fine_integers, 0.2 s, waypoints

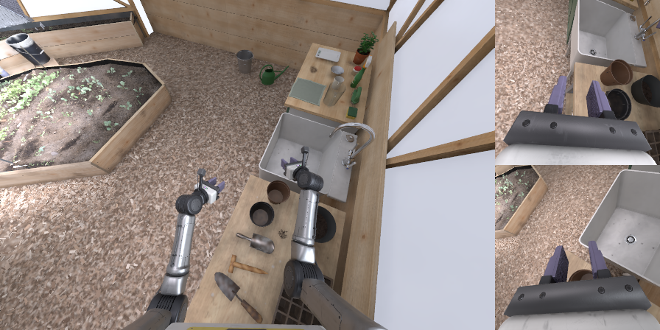R 580 -185 309, 77 30 -57, 28 -95 -13, 36. L 475 139 290, 68 -46 -57, -47 -87 15, 36. Base. Head 1 64. Camera 222 1 1006, 44 1 -90, 2 -100 0
57986,-18460,30907,-25655,-2759,-13069,3642,47546,13879,29028,24529,-5232,12138,3609,0,0,0,152,11157

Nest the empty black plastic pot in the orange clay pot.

57905,-18396,30861,-25653,-2755,-13056,3642,47469,13950,29004,24542,-5235,12128,3609,1817,-840,77,174,11133
